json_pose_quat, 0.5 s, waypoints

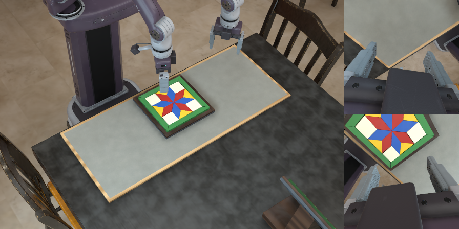R 462 -45 189, 3 1 -100, 88 -47 3, 94. L 424 273 138, 0 0 -100, -76 -65 0, 94. Base. Camera 1433 -734 1488, -50 38 -78, 58 82 3
{"right": {"position": [0.462, -0.045, 0.189], "rotation": [0.007, 0.857, 0.515, 0.016], "gripper": 0.094}, "left": {"position": [0.424, 0.273, 0.138], "rotation": [0.002, 0.908, -0.419, 0.000], "gripper": 0.094}, "base": [0.000, 0.000, 0.000]}

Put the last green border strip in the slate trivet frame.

{"right": {"position": [0.426, -0.047, 0.185], "rotation": [0.002, 0.903, 0.430, 0.000]}}
